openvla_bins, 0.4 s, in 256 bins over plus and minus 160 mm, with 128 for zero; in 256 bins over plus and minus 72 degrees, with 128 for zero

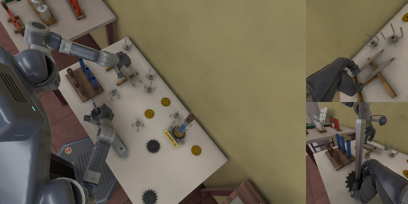R -298 62 1173, -60 10 79, 38 -84 39, 13, tips 17 28 106, 17 66 108, 6 45 63, -10 42 56, -22 42 51. L -179 -206 1294, -20 24 95, -80 52 -30, 30, tips 15 -24 125, 24 -70 125, 6 -69 125, -10 -40 66, -22 -39 59. Base. Camera 1946, 10 -38 -92

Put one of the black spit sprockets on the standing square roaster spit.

127 133 140 128 128 128 0 128 128 128 128 128 128 128 128 128 128 128 128 128 128 128 128 128 128 128 128 128 80 128 128 128 128 128 128 128 128 128 128 128 128 128 128 128 128 128 128
